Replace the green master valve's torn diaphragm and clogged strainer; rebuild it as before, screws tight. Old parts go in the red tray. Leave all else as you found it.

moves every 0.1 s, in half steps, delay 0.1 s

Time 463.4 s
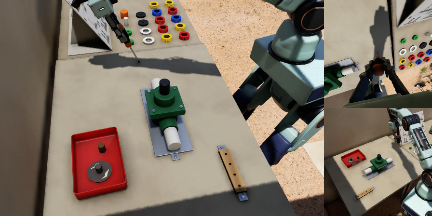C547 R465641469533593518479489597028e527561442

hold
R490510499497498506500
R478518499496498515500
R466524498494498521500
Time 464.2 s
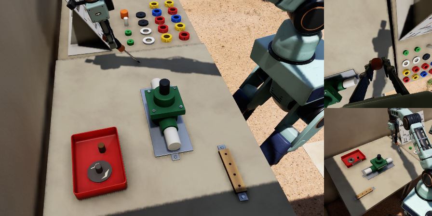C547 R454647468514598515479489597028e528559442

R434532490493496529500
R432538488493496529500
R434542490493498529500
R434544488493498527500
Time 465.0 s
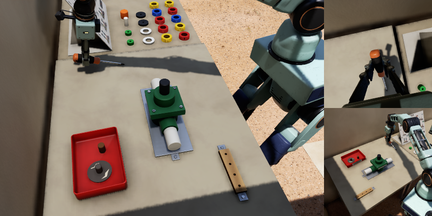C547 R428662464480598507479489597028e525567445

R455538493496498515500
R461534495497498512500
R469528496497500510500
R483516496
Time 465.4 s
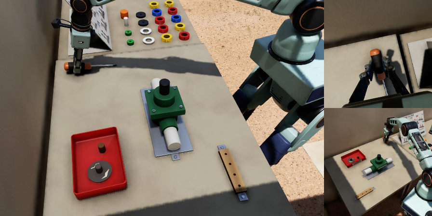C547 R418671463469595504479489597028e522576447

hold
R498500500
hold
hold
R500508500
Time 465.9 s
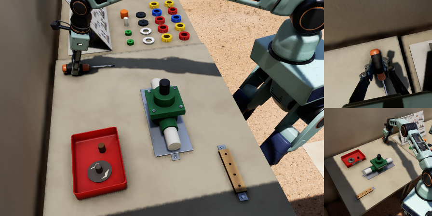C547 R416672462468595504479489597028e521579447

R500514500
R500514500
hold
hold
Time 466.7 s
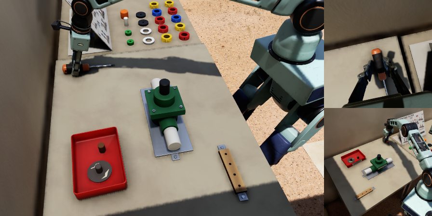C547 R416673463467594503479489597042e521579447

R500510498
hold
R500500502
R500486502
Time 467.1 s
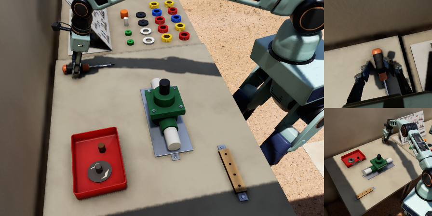C547 R416674462467594503479489597050e521579447

R500472502
R498462500
R500460500
R504460500500500498500
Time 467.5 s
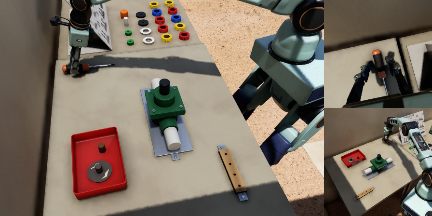C547 R416669462467594504479489597052e522576447

R516450498499500494537
R534436496499500488500
R548428494498500482500
R556424493497500478500
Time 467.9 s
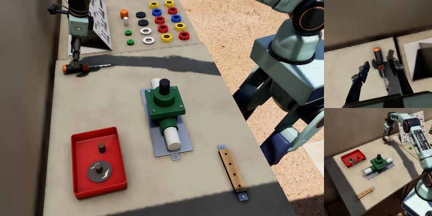C547 R421656462472596503479491597068e524569447

R560426493499502478500
R562428493499502478500
R562428493497502476500
R558432495497500478500
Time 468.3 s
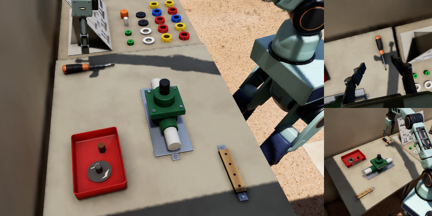C547 R434640460487599502478496598089e528559445

R550440496498500480500
R540456495498500484500
R524476497499500490500
R510490499
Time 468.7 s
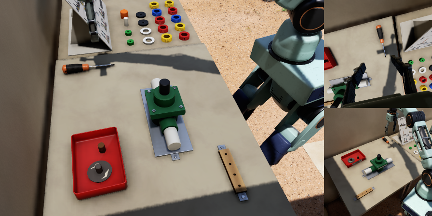C547 R444628459499600500478500598089e531555445

hold
hold
hold
hold
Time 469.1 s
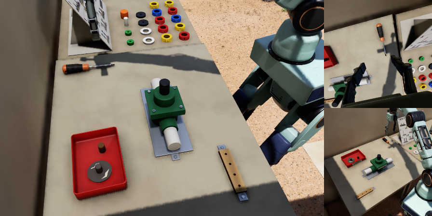C547 R444627459500600500478500598089e531555445

hold
hold
hold
hold
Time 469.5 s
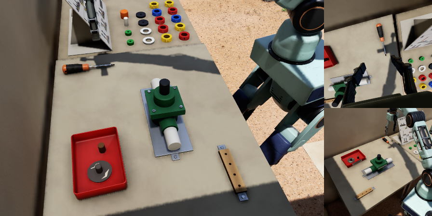C547 R444628459500600500478500598089e531555446

hold
hold
hold
hold
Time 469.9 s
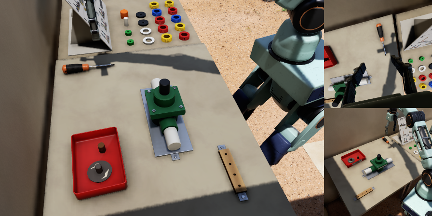C547 R444628459500600500478500598089e531555446

done
